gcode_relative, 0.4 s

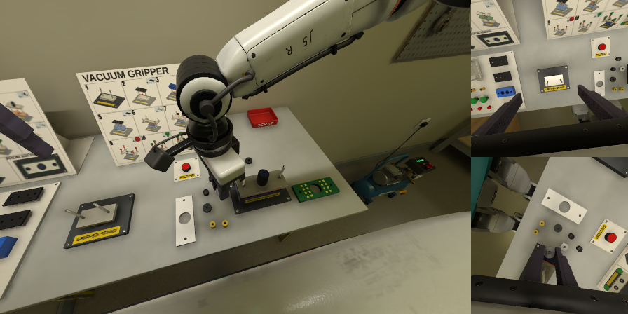R 330 -28 931, 0 -1 -100, 94 33 -1, 23. L 401 331 1083, 0 0 -100, 0 -100 0, 128. Base. Head -14 51. Camera 144 -18 1286, 61 -15 -78, -24 -97 0

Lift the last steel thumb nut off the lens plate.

T1 G91 G1 X-0.7 Y2.9 Z-65.2 A0.0 B-0.2 C-17.0 S0.0
